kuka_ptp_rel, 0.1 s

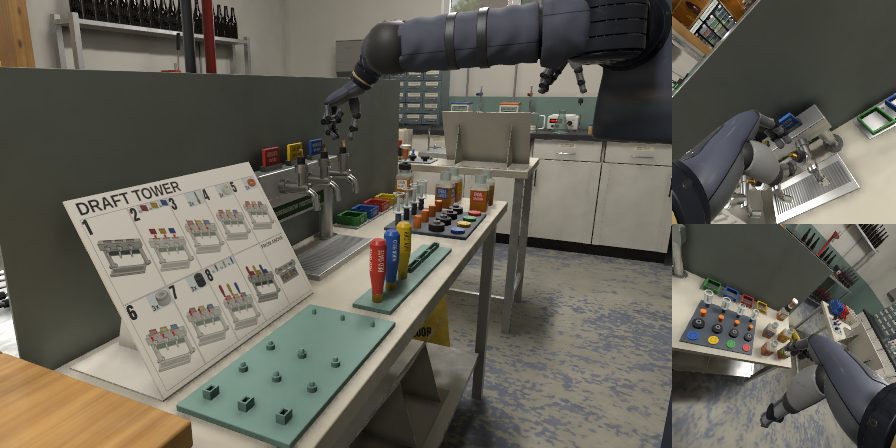R joints 111 94 -88 129 -98 78 -144, 420 -380 1226, 0 0 -100, 100 0 0, 96, tips 15 -12 123, 21 106 124, 4 106 125, -13 107 122, -28 104 102. L joints 85 30 -84 77 50 -79 72, 699 193 1118, 1 -1 -100, -92 -39 -1, 26, tips 15 -26 124, 24 -67 125, 7 -68 126, -10 -40 66, -21 -39 60. Torso joints 821. Base. Camera -282 1060 1233, 73 -63 -26, -65 -76 0

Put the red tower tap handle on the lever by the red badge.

R: PTP_REL {A1 -0.01, A2 0.04, A3 -0.02, A4 -0.02, A5 0.00, A6 -0.04, A7 -0.05}
L: PTP_REL {A1 0.30, A2 0.23, A3 0.27, A4 0.37, A5 0.20, A6 -0.48, A7 -0.18}
L: GRIP(29.4)
L: SET_thumb({thumb_x 0.0, thumb_y 3.0, thumb_z 0.0})
L: SET_index({index_x 0.0, index_y -3.0, index_z 0.0})
L: SET_middle({middle_x 0.0, middle_y -3.1, middle_z 0.0})
